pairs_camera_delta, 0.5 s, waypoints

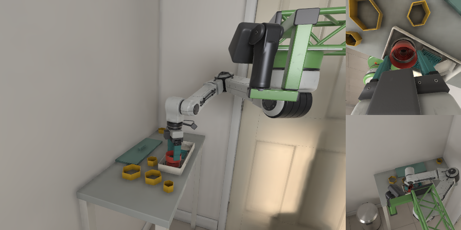R 3 176 773, -4 97 25, -32 -25 91, 73. Camera 434, 4 -97 -25

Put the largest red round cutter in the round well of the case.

position x=-1 y=+28 z=+7 rotation rx=+0.0 ry=-0.5 rz=-0.1 grip=-3
